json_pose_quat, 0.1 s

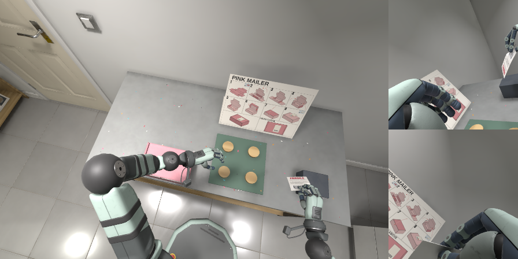R 519 -135 1053, 65 29 -70, 70 13 70, 0, tips 12 33 103, 18 41 105, 4 49 104, -11 49 102. L 456 192 1052, 12 -61 -78, -82 38 -42, 34, tips 13 -16 105, 18 -63 105, 4 -63 105, -10 -63 102. Base. Camera 259 191 1819, 34 18 -92, 47 -88 0
{"right": {"position": [0.519, -0.135, 1.053], "rotation": [0.181, 0.564, 0.730, 0.341], "gripper": 0.000, "thumb": [0.012, 0.033, 0.103], "index": [0.018, 0.041, 0.105], "middle": [0.004, 0.049, 0.104], "ring": [-0.011, 0.049, 0.102]}, "left": {"position": [0.456, 0.192, 1.052], "rotation": [0.103, 0.460, -0.825, 0.312], "gripper": 0.034, "thumb": [0.013, -0.016, 0.105], "index": [0.018, -0.063, 0.105], "middle": [0.004, -0.063, 0.105], "ring": [-0.010, -0.063, 0.102]}, "base": [0.000, 0.000, 0.000]}

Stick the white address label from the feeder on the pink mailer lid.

{"right": {"position": [0.519, -0.137, 1.053], "rotation": [0.181, 0.563, 0.729, 0.343], "thumb": [0.012, 0.035, 0.102], "index": [0.017, 0.039, 0.104], "middle": [0.004, 0.050, 0.104], "ring": [-0.011, 0.050, 0.102]}, "left": {"position": [0.455, 0.191, 1.053], "rotation": [0.103, 0.460, -0.825, 0.311]}}
